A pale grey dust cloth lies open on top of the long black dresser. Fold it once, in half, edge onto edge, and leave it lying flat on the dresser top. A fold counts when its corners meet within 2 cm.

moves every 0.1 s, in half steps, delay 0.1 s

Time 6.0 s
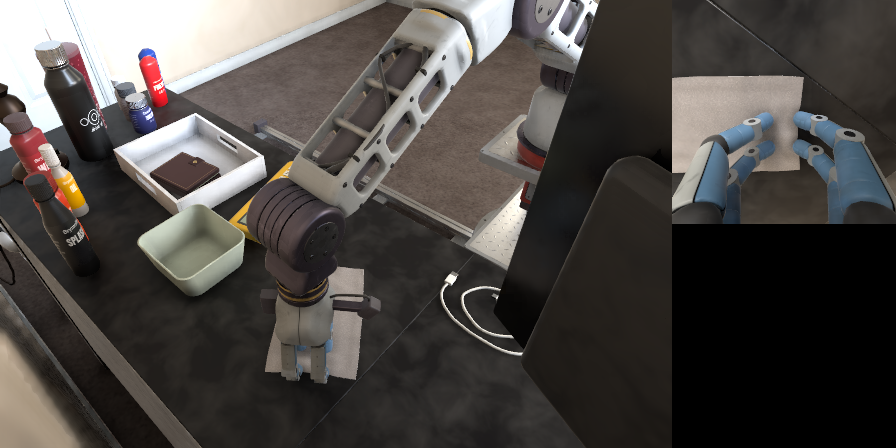C544 R490642334500600500491500400020t518482646i518518647m482517647r482482646e550541396

Rt500504501i500495500m500495500r500504501
Rt500504501i500495500m500495500r500504501
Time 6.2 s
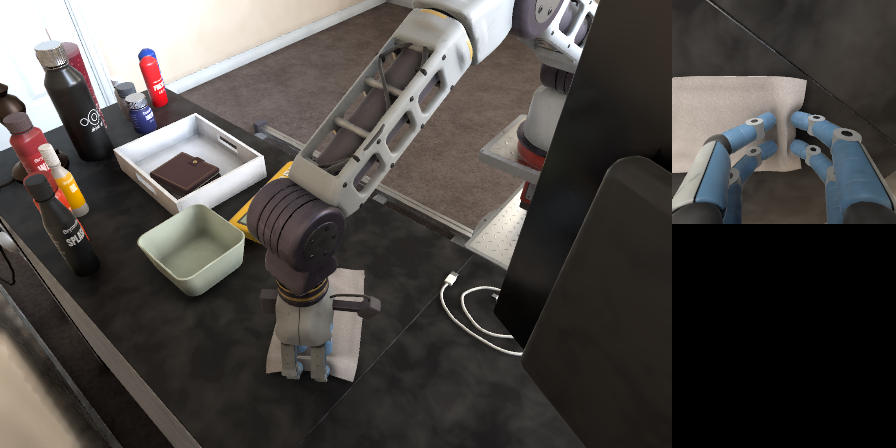C544 R490642334500600500491500400015t518484646i518515647m482514647r482484646e550541396

Rt500504500i500495500m500495500r500504500
Rt500505500i500495500m500495500r500505500
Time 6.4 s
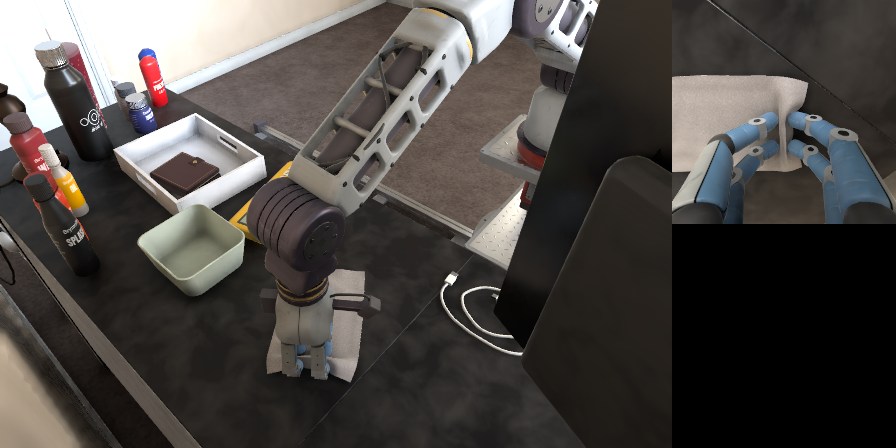C544 R490642334500600500491500400009t518487647i518512647m482511647r482486647e550541396

Rt500505500i500495500m500495500r500505500
Rt500504500i500495500m500495500r500504500
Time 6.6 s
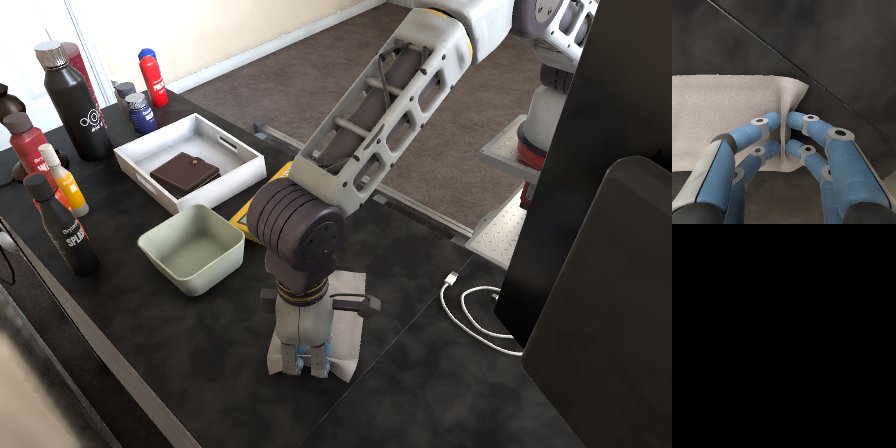C544 R490642334500600500491500400003t518490646i518509647m482509647r482489646e550541396

Rt500504500i500495500m500495500r500505500
Rt500505500i500494500m500494500r500505500
